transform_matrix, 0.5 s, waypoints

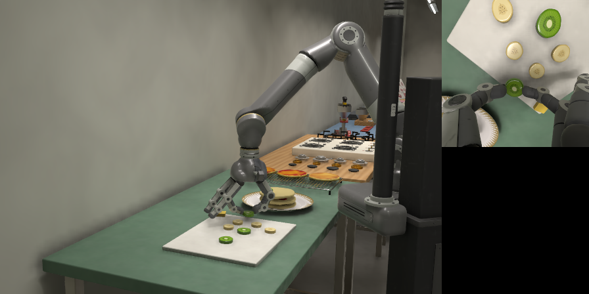R 233 434 35, 0 2 -100, 2 100 2, 28, tips 0 -28 158, 30 121 160, 0 23 160, -30 119 161. Base. Camera -1219 970 510, 94 -29 -17, -29 -96 1
matrix: -1.000 0.022 -0.004 0.233 0.022 1.000 0.018 0.434 0.004 0.018 -1.000 0.035; gripper: 0.028; thumb: 0.000 -0.028 0.158; index: 0.030 0.121 0.160; middle: 0.000 0.023 0.160; ring: -0.030 0.119 0.161
base: 0.000 0.000 0.000

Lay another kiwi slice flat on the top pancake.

matrix: -0.999 -0.038 -0.001 0.351 -0.038 0.999 0.030 0.332 0.000 0.030 -1.000 0.085; gripper: 0.025; thumb: 0.000 -0.027 0.157; middle: 0.000 0.021 0.159
